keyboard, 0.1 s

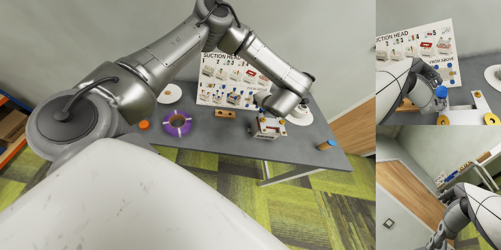R 574 294 -109, 34 17 92, 94 -6 -34, 104, tips 9 -10 133, 25 112 135, 7 113 135, -11 113 131. L 379 483 423, 36 92 14, 15 9 -98, 39, tips 14 -23 134, 26 -79 135, 6 -77 135, -11 -45 66. Base. Head 38 57. Camera 620, 0 84 55, 100 0 0

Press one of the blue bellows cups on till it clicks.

L> r6 s1
